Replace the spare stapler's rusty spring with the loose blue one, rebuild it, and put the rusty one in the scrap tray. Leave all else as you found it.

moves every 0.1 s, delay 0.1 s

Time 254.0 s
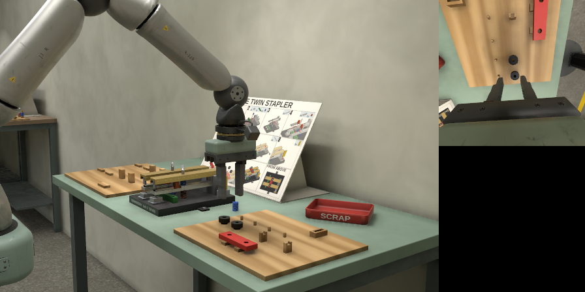C510 R508579540500600500418500443037e439471511

R496493552
R496493551
R496493552
R497492552
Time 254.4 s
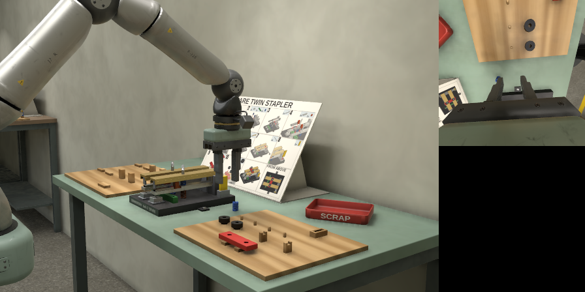C510 R506576563500600499418500443037e440475521

R497493550
R497496545
R497499537
R498505523
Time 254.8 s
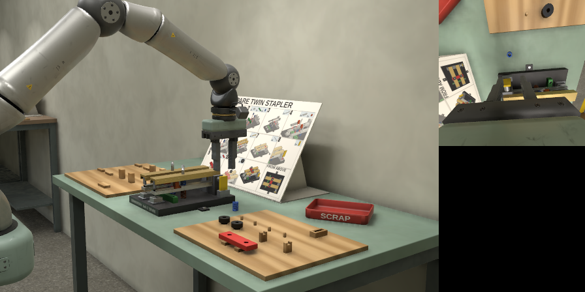C510 R505573581500600499418499443037e440479529

R499509510
R500508503
R500505501
R500503500
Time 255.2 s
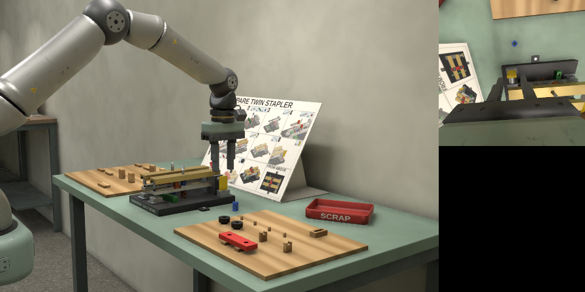C510 R504576588500600500418500443037e441483533

hold
hold
hold
R500503499
R500508499
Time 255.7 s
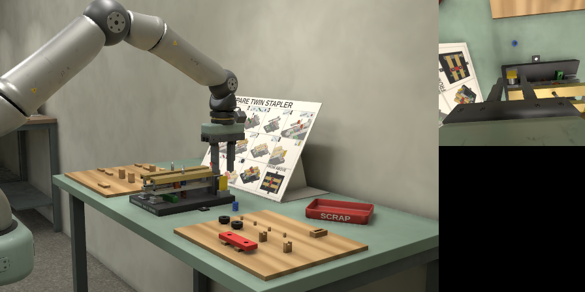C510 R504577588500600500418500443037e442483533

R500512499
R500514500
R500513500
R500510499
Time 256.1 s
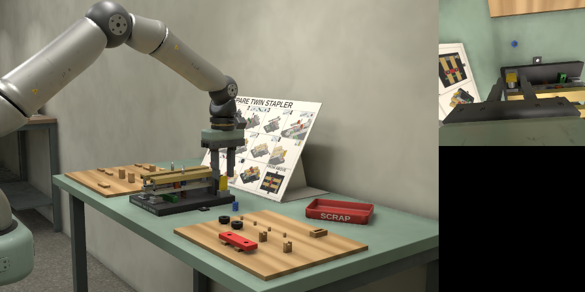C510 R504582588500600500418500443037e443485534

hold
hold
R500500500500500500463
hold
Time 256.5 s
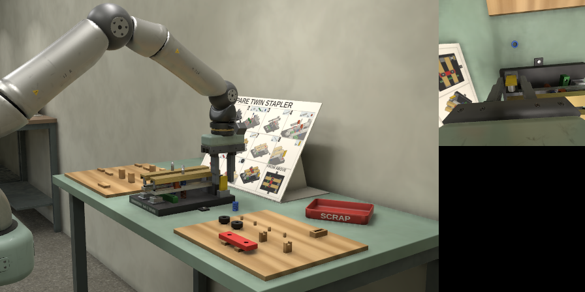C510 R504584587500600500418500443037e443485534

hold
hold
R500500500
hold
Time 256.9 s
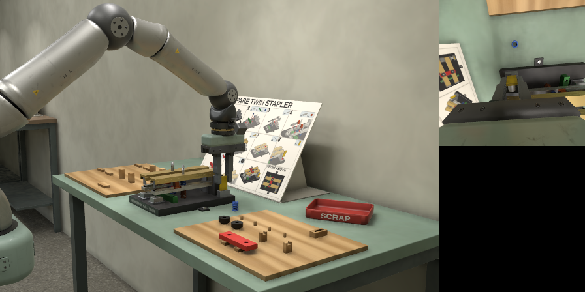C510 R505584587500600500418500443023e443485534

hold
R500493500
R500485500
R501479498
R504479493
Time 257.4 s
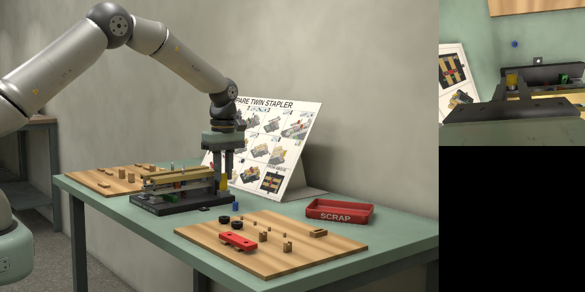C510 R505581587500600500418500443023e442484534

R514485480
R523493467e510497480
R529498459
R530499456
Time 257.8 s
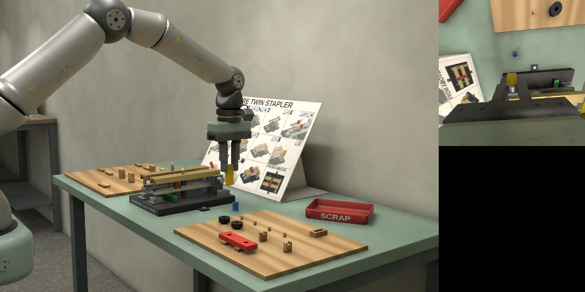C510 R512575577500600500418500443023e445482526

R530500455
R530500455
R530500455
R531500455
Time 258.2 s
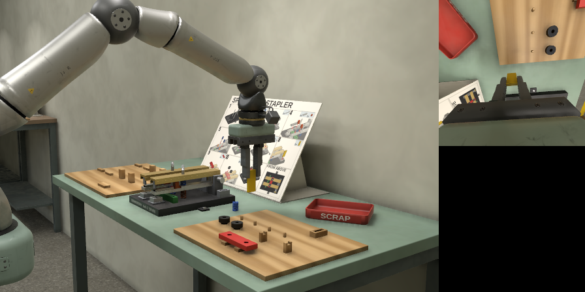C510 R524574559500600500418500443023e449483520

R531500455
R530500455
R530500455
R530500455
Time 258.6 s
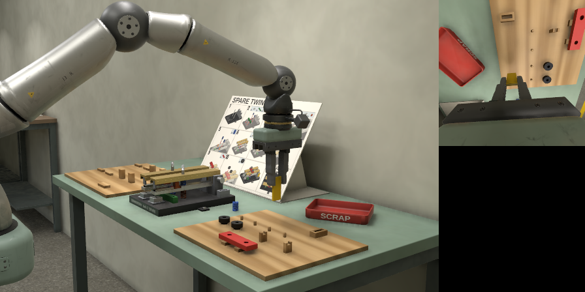C510 R537574540500600500418500442023e456488511

R531500456
R529501458
R522506467
R515511477
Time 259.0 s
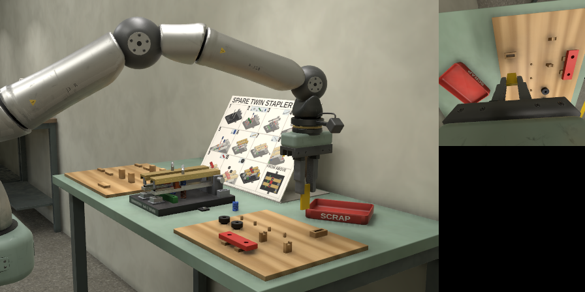C510 R552575518499600500418500443023e465499502

R508515488e507512491
R503515495
R501510499
R500506501
